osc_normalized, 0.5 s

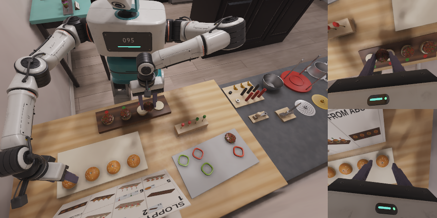R 650 -250 65, 0 0 -100, -10 -99 0, 74. L 343 76 98, 1 1 -100, 19 -98 -1, 49. Base. Camera 774 89 736, -54 8 -84, 7 100 5

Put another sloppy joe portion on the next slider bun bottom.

[0.000, 0.000, 0.000, 0.000, 0.000, 0.000, -0.16, -0.104, -0.174, -0.187, 0.000, 0.000, 0.000, 0.26, 0.000, 0.000, 0.000]
